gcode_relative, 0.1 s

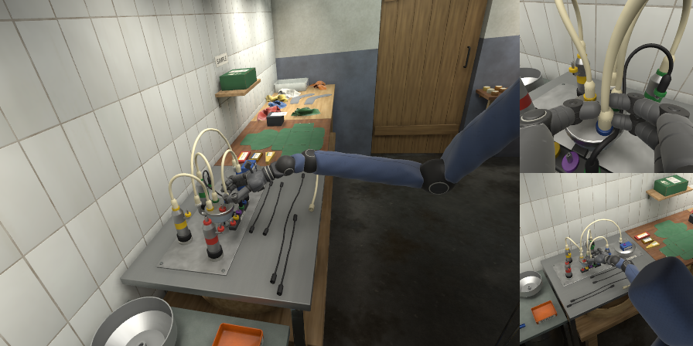R 952 -656 133, 95 -4 -32, -3 -100 2, 9, tips 0 -18 159, 15 9 158, -15 16 160. Base. Camera 883 288 701, -8 -88 -47, -98 15 -12

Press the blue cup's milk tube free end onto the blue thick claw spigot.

G91 G1 X-0.2 Y0.1 Z-1.9 A0.0 B0.0 C0.0 S0.0
